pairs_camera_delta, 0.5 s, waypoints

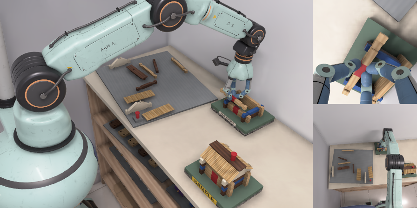R 285 -31 1215, -8 80 59, 84 -27 48, 8, tips 0 -16 147, 6 7 144, -7 7 143. Base. Camera 828, 0 -78 -63

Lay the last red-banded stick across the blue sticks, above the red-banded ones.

position x=+19 y=+17 z=-2 rotation rx=-0.1 ry=+0.1 rz=-0.2 grip=-8 thumb thumb_x=+0 thumb_y=+12 thumb_z=-6 index index_x=-6 index_y=-7 index_z=-5 middle middle_x=+6 middle_y=-7 middle_z=-4
